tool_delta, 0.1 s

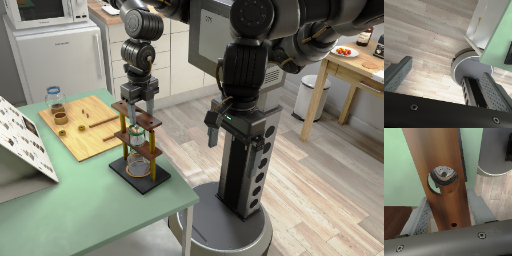R -134 561 866, 0 100 0, 69 0 72, 57. L 104 440 537, 0 100 0, -61 0 79, 110. Base. Camera 820, 3 57 82, 100 -5 0

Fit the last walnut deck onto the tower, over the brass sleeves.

R499500507500500500490 L500500500 B500500500
